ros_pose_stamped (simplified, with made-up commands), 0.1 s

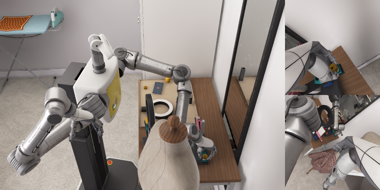R 129 -427 570, -3 -22 -97, 76 63 -17, 104, tips 9 -10 133, 25 112 135, 7 113 135, -11 113 131. L 661 -120 154, -2 0 -100, -97 -23 1, 26, tips 15 -27 134, 26 -64 136, 7 -75 135, -11 -44 72. Base. Camera 588 -1190 1515, -19 73 -65, 98 22 -4
right_pose: {position: {x: 0.1294, y: -0.4272, z: 0.5703}, orientation: {x: 0.415, y: 0.903, z: -0.110, w: 0.031}}
right_gripper: {position: 0.1037}
right_thumb: {thumb_x: 0.0088, thumb_y: -0.0100, thumb_z: 0.1330}
right_index: {index_x: 0.0249, index_y: 0.1123, index_z: 0.1349}
right_middle: {middle_x: 0.0065, middle_y: 0.1127, middle_z: 0.1353}
right_ring: {ring_x: -0.0114, ring_y: 0.1131, ring_z: 0.1313}
left_pose: {position: {x: 0.6611, y: -0.1204, z: 0.1538}, orientation: {x: 0.783, y: -0.622, z: -0.006, w: 0.005}}
left_gripper: {position: 0.0257}
left_thumb: {thumb_x: 0.0147, thumb_y: -0.0273, thumb_z: 0.1342}
left_index: {index_x: 0.0263, index_y: -0.0638, index_z: 0.1359}
left_middle: {middle_x: 0.0068, middle_y: -0.0746, middle_z: 0.1348}
left_ring: {ring_x: -0.0108, ring_y: -0.0435, ring_z: 0.0717}
base: {forward: 0.0000, left: 0.0000, turn_left: 0.000}

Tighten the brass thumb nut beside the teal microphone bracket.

right_pose: {position: {x: 0.1294, y: -0.4274, z: 0.5703}, orientation: {x: 0.415, y: 0.903, z: -0.110, w: 0.031}}
right_thumb: {thumb_x: 0.0088, thumb_y: -0.0099, thumb_z: 0.1331}
right_index: {index_x: 0.0249, index_y: 0.1122, index_z: 0.1349}
right_middle: {middle_x: 0.0065, middle_y: 0.1127, middle_z: 0.1354}
right_ring: {ring_x: -0.0114, ring_y: 0.1130, ring_z: 0.1314}
left_pose: {position: {x: 0.6602, y: -0.1203, z: 0.1537}, orientation: {x: 0.623, y: -0.782, z: -0.001, w: 0.010}}
left_gripper: {position: 0.0167}
left_thumb: {thumb_x: 0.0157, thumb_y: -0.0363, thumb_z: 0.1332}
left_index: {index_x: 0.0253, index_y: -0.0608, index_z: 0.1348}
left_middle: {middle_x: 0.0068, middle_y: -0.0726, middle_z: 0.1348}
left_ring: {ring_x: -0.0108, ring_y: -0.0435, ring_z: 0.0697}
